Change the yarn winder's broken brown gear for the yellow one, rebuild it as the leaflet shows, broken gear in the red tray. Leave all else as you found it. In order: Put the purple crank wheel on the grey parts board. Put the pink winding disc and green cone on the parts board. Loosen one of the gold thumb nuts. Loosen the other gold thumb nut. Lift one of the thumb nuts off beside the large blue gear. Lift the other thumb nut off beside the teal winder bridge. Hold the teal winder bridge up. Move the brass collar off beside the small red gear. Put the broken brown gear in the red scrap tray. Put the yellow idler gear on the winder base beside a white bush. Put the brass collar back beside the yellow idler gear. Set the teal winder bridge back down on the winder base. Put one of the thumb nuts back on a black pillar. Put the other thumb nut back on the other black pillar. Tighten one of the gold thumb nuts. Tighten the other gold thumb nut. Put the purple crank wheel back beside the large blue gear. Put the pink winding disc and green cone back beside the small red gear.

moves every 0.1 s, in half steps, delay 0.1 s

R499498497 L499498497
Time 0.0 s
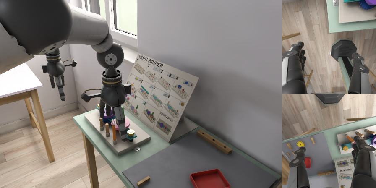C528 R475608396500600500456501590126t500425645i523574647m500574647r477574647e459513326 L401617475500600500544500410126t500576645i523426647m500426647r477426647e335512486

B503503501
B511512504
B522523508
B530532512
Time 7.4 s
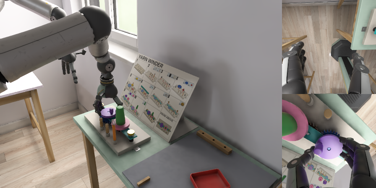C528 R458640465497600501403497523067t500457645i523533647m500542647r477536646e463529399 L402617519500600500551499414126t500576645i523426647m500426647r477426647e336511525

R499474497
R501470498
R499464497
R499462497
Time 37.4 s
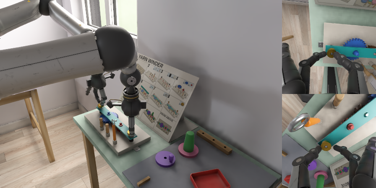C528 R489639428501600500497500600031t500472645i523602630m500521646r477601630e482535363 L446637484501600500560499420022t500522644i523399630m500482646r477399630e389527513

R465502464t500503500 L492504450t500505501
R420492485t500501500 L440494446t500501500
R431490518m500499500 L425494477t500498500
R472496538m500493499 L453494520m500510498
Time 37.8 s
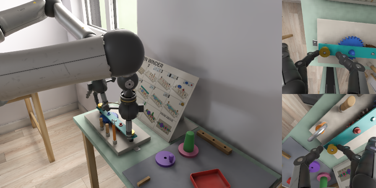C528 R482640424500600500497500600034t500475645i523601630m500527647r477602630e483535357 L444639476500600500560500420038t500527645i523398629m500471648r477398629e391528512

R537500536m500497500e492498542 L510498551m500504499
R579504512m500499500 L558502553m500501500
R566500479 L565502520e537502472
R519500458t500506499 L538502474t500494499
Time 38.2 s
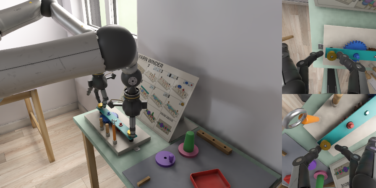C528 R488639429500600499497501600035t500470646i523601630m500523647r477602630e482535363 L446638484501600500560499420035t500530646i523398629m500477647r477398629e389528514

R457498461 L485496445t500497499
R420494485t500501500 L438494445
R434494519 L431496479
R479498541m500492498 L458498524m500510498
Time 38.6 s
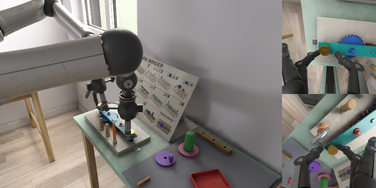C528 R482639424500600500497500600034t500475645i523601630m500527648r477602630e483535357 L443639476500600500560500420035t500525645i523398629m500472648r477398629e391527512

R537502536m500498499 L512502552t500501500m500503499
R575502512e497504518 L557502553
R564500480e502494484 L564498519
R519498458t500506498 L536500474t500494499
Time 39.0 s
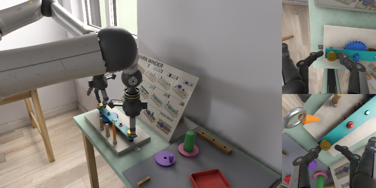C528 R490639429500600500497500600034t500471646i523601630m500523646r477602630e482536363 L448639485500600500560500420034t500529645i523398629m500477647r477398629e389528513

R457496461t500503499 L485498447t500497500
R420494485 L440494446
R432496518 L432496477e476492516
R477498541m500492499 L457496522m500509498
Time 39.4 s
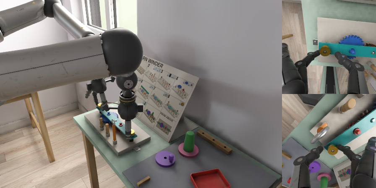C528 R482639424500600500497500600034t500475645i523601630m500527647r477602630e483535357 L443639476500600500560500420035t500525645i523398629m500472647r477398629e391528512

R539500537m500497500 L512500552m500503500
R575502512m500499500e497502518 L557502553m500501500
R564500480t500503500e502494484 L564500519t500497499
R521500459t500506499 L538500474t500494498
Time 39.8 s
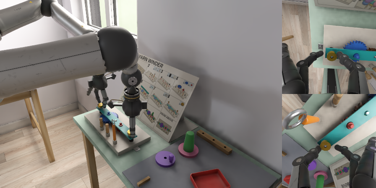C528 R490639429500600500498500600033t500472645i523601630m500523647r477602630e482536363 L448638485500600500560500420034t500528646i523398629m500477647r477398629e389528513

R457498461t500502500 L485498445t500498499
R420492485 L440494446
R432494518 L427498478
R479498541m500493499 L457496522m500510498
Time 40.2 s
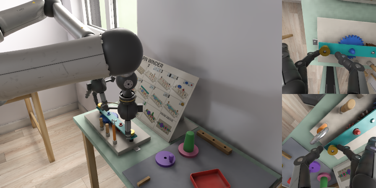C528 R482639424500600500497500600034t500475645i523601630m500527647r477602630e483535357 L443639476500600500560500420035t500525645i523398629m500472647r477398629e391528512

R539502537m500498500 L512500550m500503499
R577502511e497502518 L558502553
R565500478t500503499e502494484 L564502519
R521498459t500506499 L537502476t500494499m500499500
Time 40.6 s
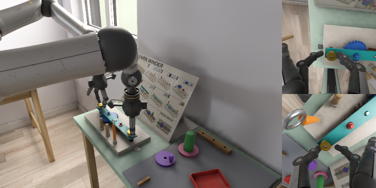C528 R490639429500600500498500600034t500471646i523601630m500523647r477602630e482536363 L448638485500600500560500420033t500528645i523398629m500477646r477398629e389528514

R457496461 L485498447t500498500
R420494485t500501500 L440492446e492490503
R434496519 L432496477
R477498541m500492498 L457496522m500510499
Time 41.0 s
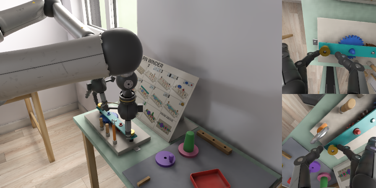C528 R482639424500600500497500600034t500475645i523601630m500527648r477602630e483535357 L443639476500600500560500420036t500525645i523398629m500472647r477398629e391528512

R537500536m500498499 L511500554m500503500
R575502511 L557502553
R564500480e503496482 L564500519
R527500459t500506498e505494465 L545502479t500494499
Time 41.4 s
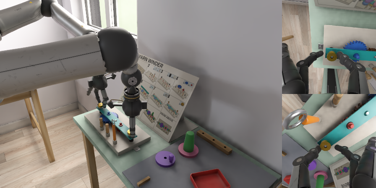C528 R490639428500600500498500600034t500471646i523601630m500523646r477602630e482536363 L448638485500600500560500420034t500529646i523398629m500477647r477398629e389528514

R501496464t500503499e504494467 L518498471
R494494483 L501494486t500499500
hold
hold
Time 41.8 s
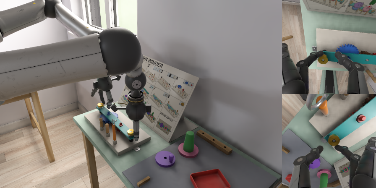C528 R492639423500600500497500600030t500475645i523601630m500523646r477602630e483534357 L452638481500600500560500420030t500525645i523398629m500477647r477398629e394529510

hold
hold
R499500497 L497498497
hold
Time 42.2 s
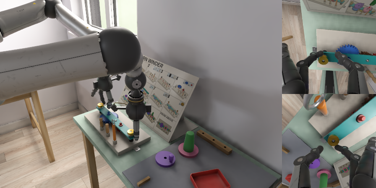C528 R492639423500600500497500600030t500475645i523601630m500523646r477602630e483535357 L452639481500600500560500420030t500525645i523398629m500477647r477398629e394529510

R499498497
hold
hold
hold
R456498498 L465498475
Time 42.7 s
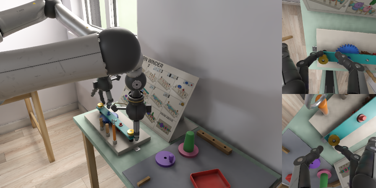C528 R492640423500600500497500600030t500475645i523601630m500523646r477602630e483535357 L452639481500600500560500420030t500525645i523398629m500477647r477398629e394529510

R419496502 L433498456
R429498521499498502500 L428498476
R476498538m500493499 L456494519m500509499
R536498534 L511498549m500503500
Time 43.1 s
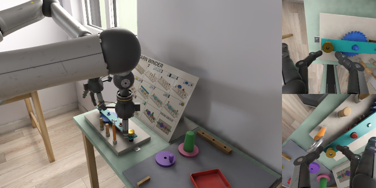C528 R481639426501600500497500600032t500475645i523601630m500525647r477602630e483535359 L441638478501600500560500420032t500525645i523398629m500475647r477398629e389528513

R575502512m500499500e497500518 L557502553m500501500e521504485
R566500481t500502500 L565502520
R519500458t500505499 L538502474t500494499
R458498460t500502500 L485498447t500497499
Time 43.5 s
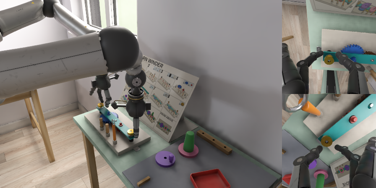C528 R492640426500600500497500600031t500474645i523601630m500523646r477602630e482535362 L450639484500600499560500420032t500527646i523398629m500477647r477398629e391528512

R420494485 L440492446t500499500
R434494519 L430496476
R476498540m500492499 L455496521m500509498
R536500538m500497500e493498540 L510500551m500503499
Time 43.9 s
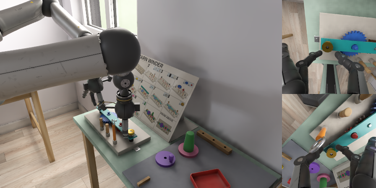C528 R481639426501600500497500600032t500475645i523601630m500525647r477602630e483535358 L441638478501600500560500420032t500525645i523398629m500475647r477398629e389528513

R575502512m500499500 L557502553
R566500481 L564502519t500497499
R519500458 L538502474t500494498
R460496460t500502499 L487496445t500498499
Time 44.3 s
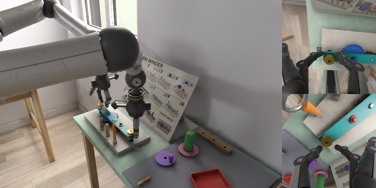C528 R492640426500600500497500600031t500474646i523601630m500523647r477602630e482535362 L450639483500600499560500420032t500527645i523398629m500477646r477398629e391529513

R420494485 L440494446e492492503
R432496520 L427498478
R477498541m500492498 L457496522m500510498
R537500536m500498499e493500540 L512500552m500503499
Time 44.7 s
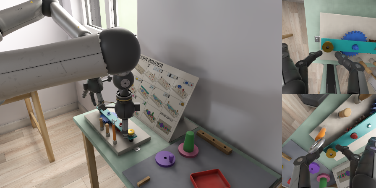C528 R481639426501600500497500600031t500475645i523601630m500524647r477602630e483535359 L440638478501600500560500420032t500525645i523398629m500475647r477398629e389528513

R577502513 L557502553
R566500479 L564500519m500499501
R520500456t500506499 L538502474t500494499m500499501
R457496461t500502500 L485498447t500497500
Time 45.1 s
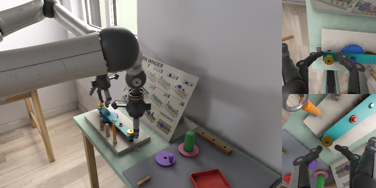C528 R492640426500600500497500600032t500473645i523601630m500523646r477602630e482535361 L450639484500600499560500420032t500527645i523398629m500477647r477398629e391529512

R420492485 L440494446t500499500
R432496520 L431496479m500505499
R477498541m500492499e492504553 L456496524m500510498
R537500536m500497500e493498540 L510500551m500503499
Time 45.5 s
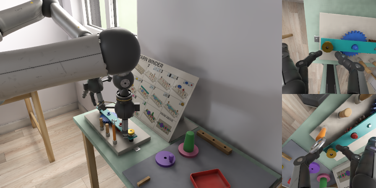C528 R480639426501600500497500600032t500475645i523601630m500525647r477602630e483535359 L441638477501600500560500420032t500525645i523398629m500475647r477398629e389529514

R577502513m500499500 L557502553
R565500478 L565500520
R519500458t500506499 L540500475t500494499
R459498462t500503499 L485496445e517496483
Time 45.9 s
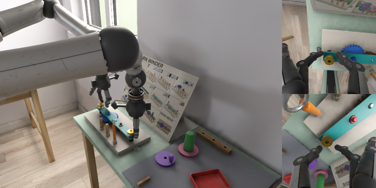C528 R492640426500600500497500600032t500473645i523601630m500523647r477602630e482535361 L450639484500600500560500420032t500527645i523398629m500477646r477398629e391529513

R420494485t500501500 L438494445t500499500e492492503
R432494518 L427498478
R479498541m500492499 L459496522m500510498
R539502537m500497500 L512500552m500503500
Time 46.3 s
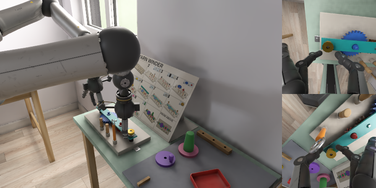C528 R481639426501600500497500600032t500475645i523601630m500525647r477602630e483535359 L440638478501600500560500420032t500525645i523398629m500475647r477398629e389528513

R575502512m500499500 L557502553
R565498478e502494484 L564502519m500499500
R517500457t500506499 L538502474t500494499
R458496464t500503499 L485496447t500497499
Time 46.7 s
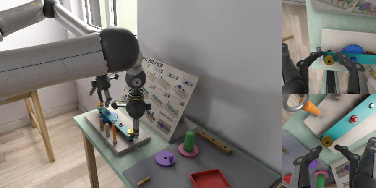C528 R492640426500600500497500600032t500473646i523601630m500523647r477602630e482535361 L450639484500600499560500420032t500527645i523398629m500477647r477398629e391529513

R420494485 L440494446
R434496519m500497499 L431496479m500505499
R480498539t500499500m500493498 L458496524m500510499
R537500536t500499500e493502540 L512500552m500503500e491498507
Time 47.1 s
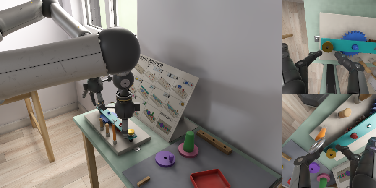C528 R481639426501600500497500600031t500475645i523601630m500524647r477602630e483535359 L441638477501600500560500420032t500525645i523398629m500475647r477398629e389529514

R577502513m500499500e497500518 L557502553t500501500e519498484
R564500480e502498484 L564500519e537504472
R525500458t500506499 L543500478t500494499
R500496461t500503499 L520496471t500497500
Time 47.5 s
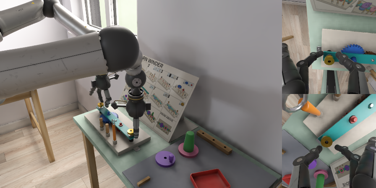C528 R492640426500600500497500600032t500473645i523601630m500523646r477602630e482535362 L450639484500600500560500420032t500527645i523398629m500477647r477398629e391529512

Rt500501500 Lt500499500
hold
hold
hold
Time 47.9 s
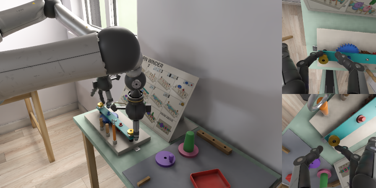C528 R492639423500600500497500600030t500475645i523601630m500523647r477602630e483534357 L452638481500600500560500420030t500525645i523398629m500477647r477398629e394529510

hold
R457498496 L464498471
R420496501 L432496454
R430496519m500497499 L427498478
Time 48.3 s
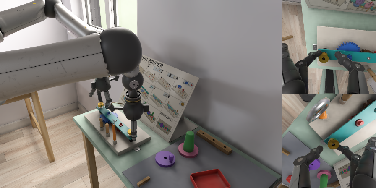C528 R487639424500600501497499600037t500474645i523601630m500530648r477602630e483534357 L448638479500600501560501420039t500525645i523398629m500469648r477398629e393529511

R474496537m500493498 L456496519m500509498
R538500534m500498500e493502538 L511498549m500503499
R577502513e497502518 L557502553
R564500480e503496482 L565502520
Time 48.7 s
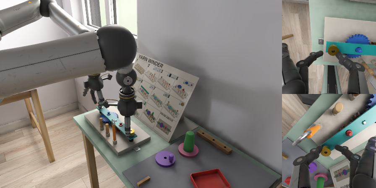C528 R486639429500600499497501600035t500470646i523601630m500524647r477602630e482535363 L443638482501600499559499420036t500530646i523398629m500477646r477398629e387528515

R519500458t500506499 L538502474t500494499
R459498462t500503500 L485496447t500497499
R420494483t500501500 L440492444t500499500
R435496517m500497499 L432496475
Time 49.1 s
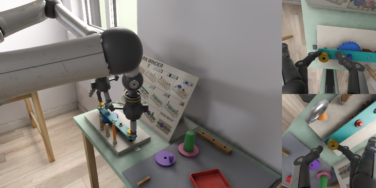C528 R487639424500600501497499600037t500475645i523601630m500530648r477602630e483534357 L448638479500600501560501420039t500525645i523398629m500468648r477398629e392529511

R479498541m500492498 L461498521m500509498
R539500537m500498499 L514500551m500503500
R575502512e496502520 L557502553
R564500480e502494484 L559500519m500499500
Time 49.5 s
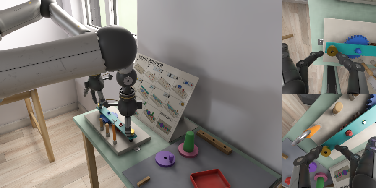C528 R486639429500600499497501600035t500470646i523601630m500523646r477602630e482535363 L444638482501600499560499420034t500529646i523398629m500477646r477398629e387529515

R517498457t500506498 L530500480t500496499
R458496460t500502499 L479496451t500498499e511494489
R422494486 L437494447t500499500
R434496519 L436496477m500504500
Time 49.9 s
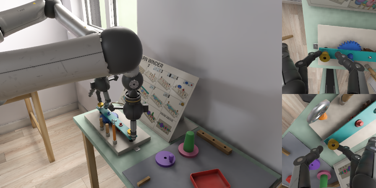C528 R487639424500600501497499600038t500475645i523601630m500531648r477602630e483534357 L447638479500600500560501420037t500525645i523398629m500470647r477398629e392529512

R479498541m500491499 L467498519m500506499
R539502537m500497500 L518502548m500502500
R575504512m500499500 L557502551
R562500479 L557500518
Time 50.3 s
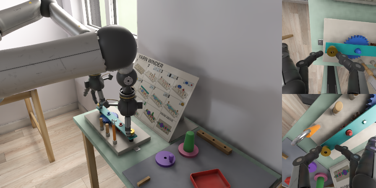C528 R486639429500600499497501600035t500470646i523601630m500523647r477602630e482535363 L444638482501600499560499420034t500529646i523398629m500477646r477398629e387529515

R517498457t500506499e505494465 L533500483
R459496462t500503500e504490469 L490496472
R422494486t500501500 L460494482
R434496519 L466496493
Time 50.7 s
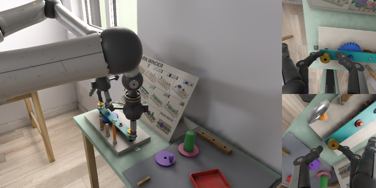C528 R487639423500600501497499600038t500475645i523601630m500531648r477602630e483534357 L448638481500600500560500420032t500526645i523398629m500476647r477398629e392529512

R477500542m500491498 L486498499
R538500534m500497499
R576502504m500499500
R562498479
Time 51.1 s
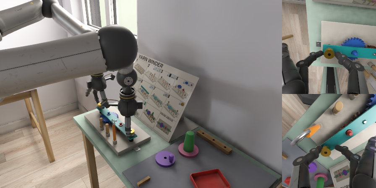C528 R486639429500600499497501600035t500470646i523601630m500523646r477602630e482535363 L445638481500600500560500420031t500525645i523398629m500476647r477398629e390529513

R514498465t500505499
R458496470e503494477 L496498499
R424496491t500501500e499492497
R437498514
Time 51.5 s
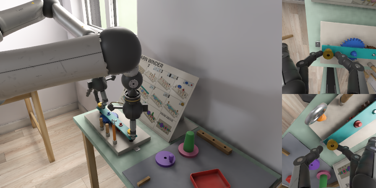C528 R486639424500600501497499600036t500475645i523601630m500528648r477602630e483534358 L446638480500600500560500420031t500525645i523398629m500476647r477398629e390529513

R481498531m500495499
R538500528m500499500
R574502508
R556498484
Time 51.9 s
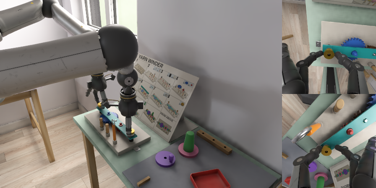C528 R487639428500600499497501600034t500471646i523601630m500524647r477602630e482534362 L445638481500600500560500420031t500525645i523398629m500476647r477398629e390529513

R511498466t500503499
R458498470
R423496489t500501500e500496496
R440498515e496494522
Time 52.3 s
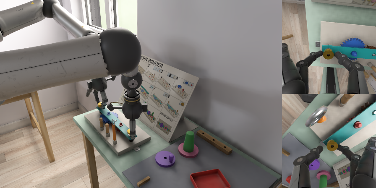C528 R488639424500600501497499600034t500474645i523601630m500527647r477602630e483535357 L446638480500600500560500420031t500525645i523398629m500476647r477398629e390529514

R479500532m500494498
R519498516m500498499
R538500491
R527498485
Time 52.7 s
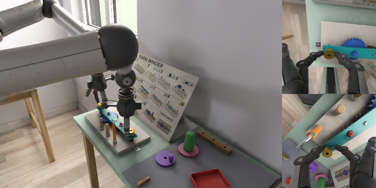C528 R484639428500600500497500600030t500475645i523601630m500523646r477602630e482534362 L445638481500600500560500420031t500525645i523398629m500476647r477398629e390529513

hold
hold
hold
hold
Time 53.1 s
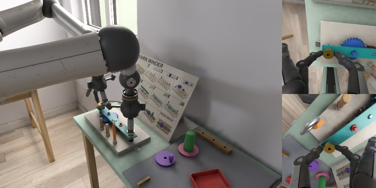C528 R486639426500600500497500600030t500475645i523601630m500523646r477602630e482534360 L445638480500600500560500420031t500525645i523398629m500476647r477398629e390529513

hold
R498498499
R497498501
hold
hold
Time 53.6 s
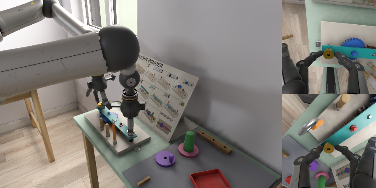C528 R486639427500600500497500600030t500475645i523601630m500523646r477602630e482534360 L445638481500600500560500420031t500525645i523398629m500476647r477398629e390529513

hold
Rt500504500m500497500r500501499 Lt500496500m500504500
Rt500505500m500496500 Lt500494500m500505500
Rt500505500 Lt500497500m500502500
Rt500502500m500499500 Lt500497498i500501501m500505498r500501501
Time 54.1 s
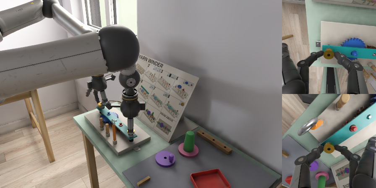C528 R486639427500600500497500600026t500477645i523601630m500521646r477601631e482534360 L445638481500600500560500420026t500522645i523398629m500478647r477398629e390529513

Rt500505498i500499500m500493498r500500499 Lt500494497i500505504m500511496r500505504
Rt500508497i500496503m500487496r500497503 Lt500491497i500506505m500515495r500506505
R498498499500496500500t500509496i500493505m500486495r500494505 L499498497500496500500i500506505r500506505
R498498499500490500500t500510497i500494504m500486495r500493505 L499496497500490500500i500506505r500506505
